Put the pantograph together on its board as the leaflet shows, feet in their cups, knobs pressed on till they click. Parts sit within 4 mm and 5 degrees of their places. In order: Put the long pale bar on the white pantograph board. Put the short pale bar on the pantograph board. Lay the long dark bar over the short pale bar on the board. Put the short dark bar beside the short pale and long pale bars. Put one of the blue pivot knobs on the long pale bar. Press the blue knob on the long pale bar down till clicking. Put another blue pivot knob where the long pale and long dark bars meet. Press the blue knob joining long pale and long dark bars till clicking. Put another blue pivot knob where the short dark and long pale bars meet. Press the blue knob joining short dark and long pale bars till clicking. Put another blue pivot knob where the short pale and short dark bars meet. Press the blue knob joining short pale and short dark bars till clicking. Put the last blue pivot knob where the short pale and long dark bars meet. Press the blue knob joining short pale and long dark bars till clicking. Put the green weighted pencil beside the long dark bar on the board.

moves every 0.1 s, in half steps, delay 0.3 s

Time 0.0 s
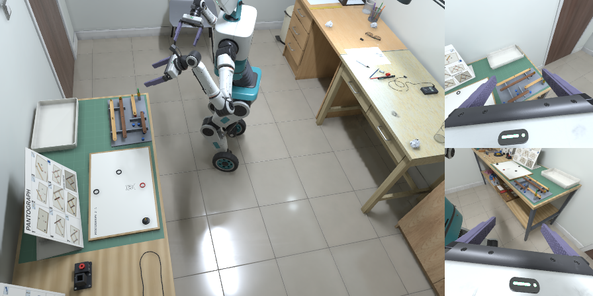C552 R468825710470557423410509542128e525843794 L433787584419556516516496599128e529810558

hold
B500500502
B500500506
B500500513
B500500519
B500500526
L502500499 B500500532
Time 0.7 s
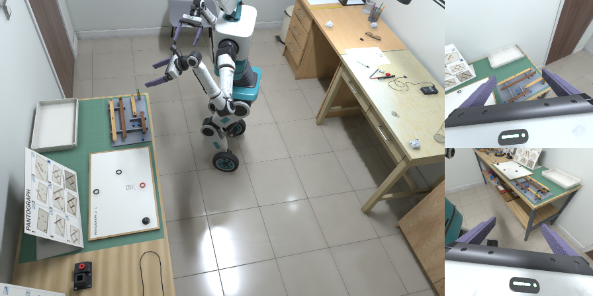C552 R468825709471557423409509541128e525843793 L434787583419556515515496599128e530810558

B500500538
B500500543
R499500498 B500500548
L502500499 B500500554
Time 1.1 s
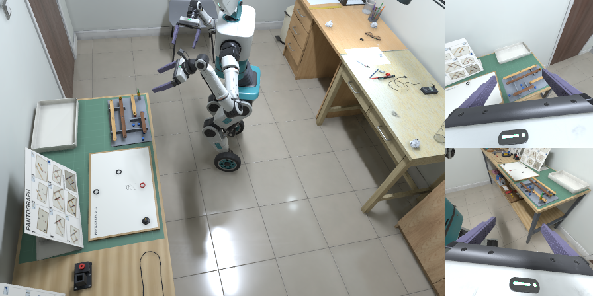C552 R466825702478557421406510533128e517843791 L444787573418556508506496600128e540810557

B500500559
B500500563
B500500567
B500500571
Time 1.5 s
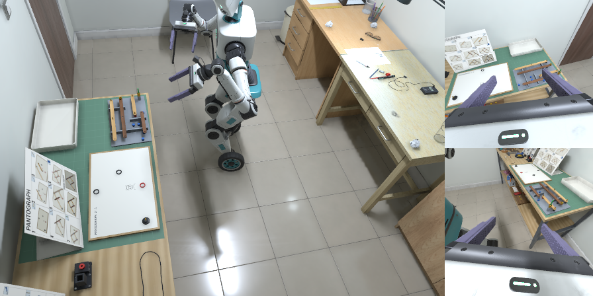C552 R465825688491557418402510518128e502843784 L463787557417556495491496600128e559810556

R502500499 B500500575
B500500577
L502500499 B500500579
B500500582
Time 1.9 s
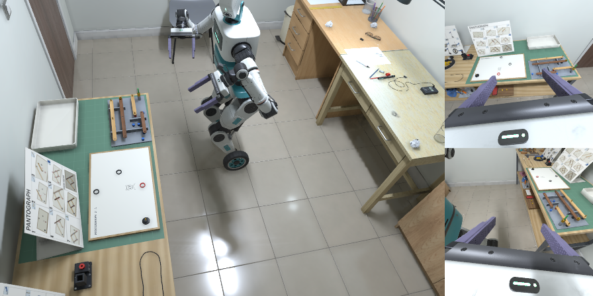C552 R467825670508557418400510497128e484843772 L492787541420556478471496596128e586810560

B500500584
B500500584
B500500584
B500500584
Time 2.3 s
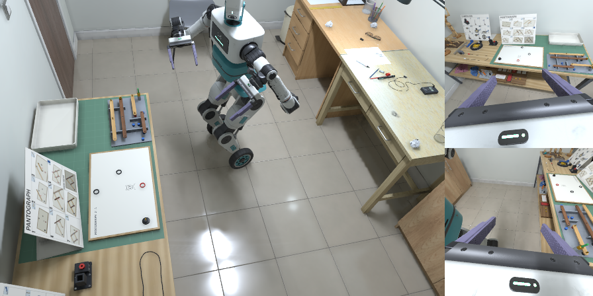C552 R475825649527557423404510473128e466843753 L530787531428556459448496586128e616810572

B500500584
B500500583
B500500582
B500500580
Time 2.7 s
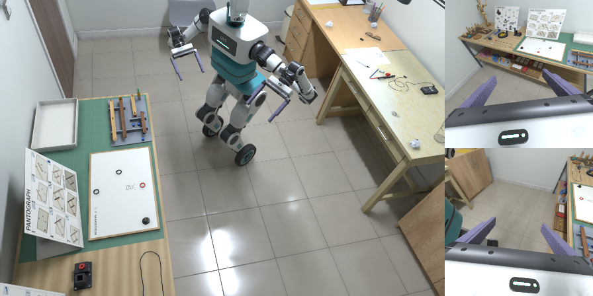C552 R487825631546557432414510450128e452843728 L571787530441556442428496570128e643810592

B500500577
B500500574
B500500571
B500500567
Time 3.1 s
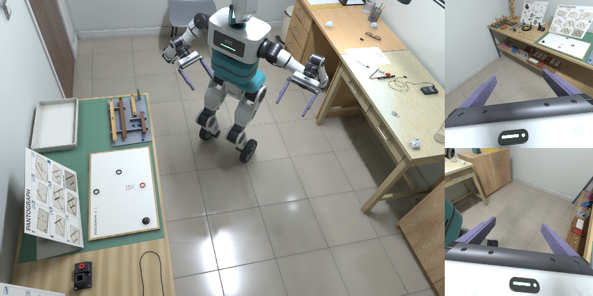C552 R504825616561557446429510430128e446843702 L610787539457556429413496550128e665810617

L499500498 B500500563
B500500559
B500500554
B500500548
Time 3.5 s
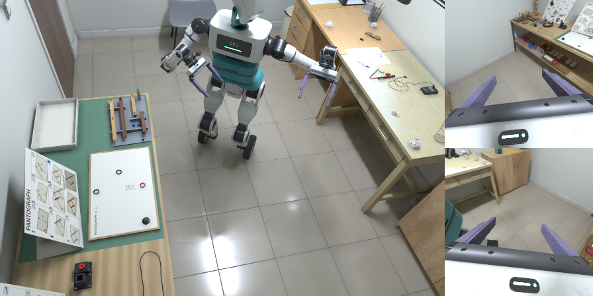C552 R520825607571557460445510417128e445843678 L640787555472556422405496530128e677810643

R498500501 B500500543
B500500538
L497500500 B500500532
B500500525
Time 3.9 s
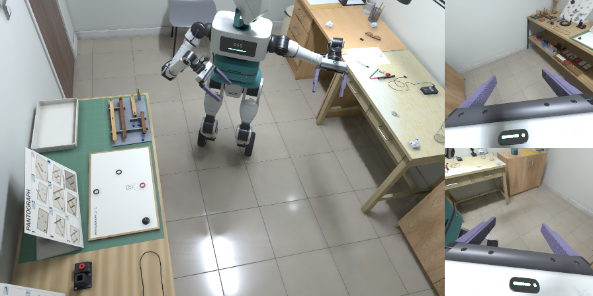C552 R533825603577557472459510409128e449843661 L660787570485556419401496515128e683810664

R499500498 L499500498 B500500519
B500500513
R497500500 L499500498 B500500507
B502500501
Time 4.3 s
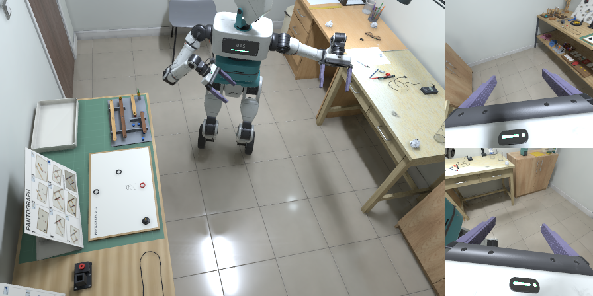C552 R541825602579557479468510406128e452843651 L670787580493556418400496506128e685810677

B506500499
B511500499
R502500499 B517500500
B523500500
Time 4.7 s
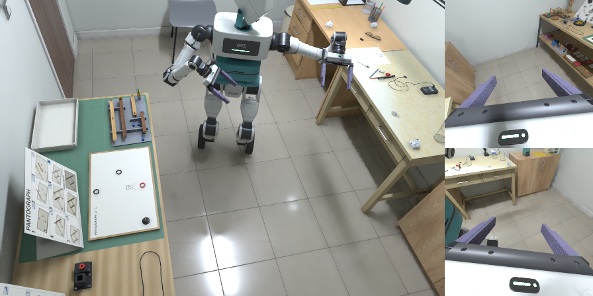C552 R542825601580557480469509405128e452843648 L671787581494556417400496504128e686810680

B529500500
B534500500
B539500499
B543500499
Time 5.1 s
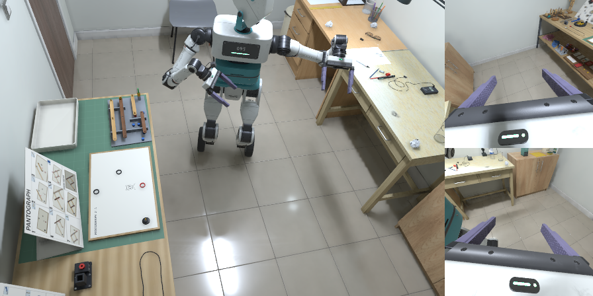C552 R541825593580557480469509405128e452843641 L671787573494556417400496504128e685810673

B548500499
B552500499
B556500499
B560500499
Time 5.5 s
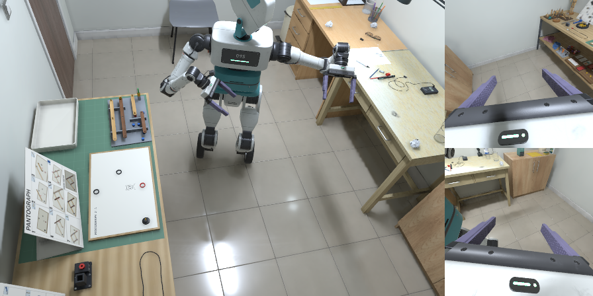C552 R540825575580557480469509405128e451843625 L669787555494556417400496504128e684810656

B563500499
B566500499
B568500499
B570500498
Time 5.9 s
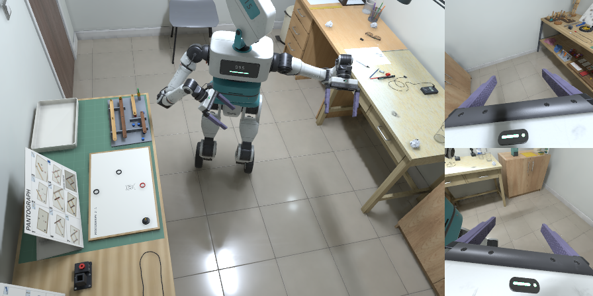C552 R538825550579557479469509405128e449843601 L667787530494556417400496505128e682810631

B571500498
B573500499
B574500499
B574500499
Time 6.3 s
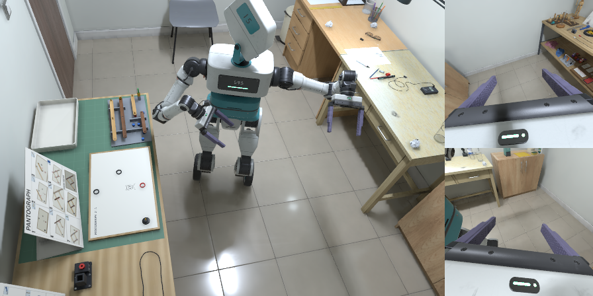C552 R535825520579557479468509406128e446843572 L664787499493556418400496505128e679810601

B573499498
B572499498
B572500499
B570501499
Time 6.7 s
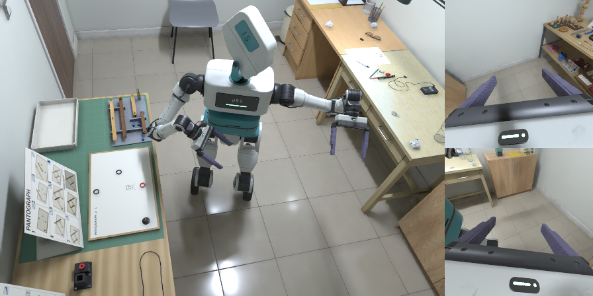C552 R532825488579557479468510406128e443843540 L661787466493556418400496506128e677810569

B568500499
B566500499
B563500499
B559500499
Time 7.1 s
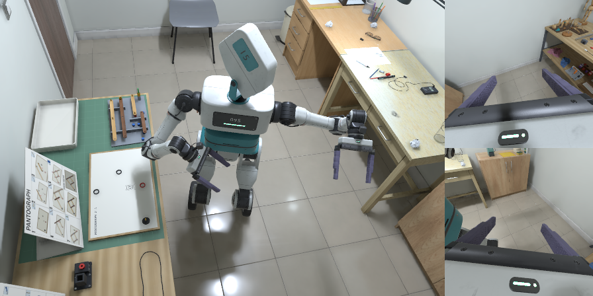C552 R529825457579557479468510406128e440843509 L658787435493556418400496506128e674810537

B556500499
B552500499
B548500499
B543500499
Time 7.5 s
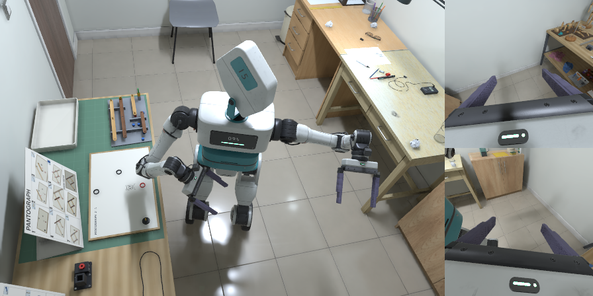C552 R526825430579557478467510406128e437843482 L655787408492556418400496506128e671810509

B539500499
B533500499
B528500499
B523500500
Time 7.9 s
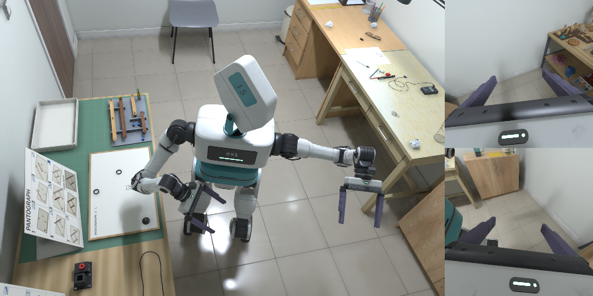C552 R523825410579557478467510406128e435843461 L652787387492556418400496507128e669810487

B517500500
B511500500
B506500500
B502500498
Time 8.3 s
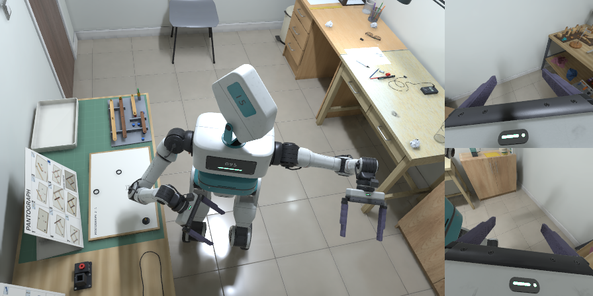C552 R522825398579557478467510406128e434843448 L651787375492556418400496507128e668810474

B500500492
B499500484
B500500476
L499500498 B500500468
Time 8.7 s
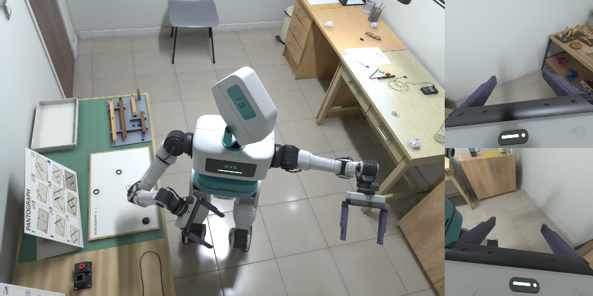C552 R522825396579557478466510406128e434843445 L650787372492556418400496507128e667810471

R497500500 B500500461
L499500498 B500500454
B501500448
B501500441
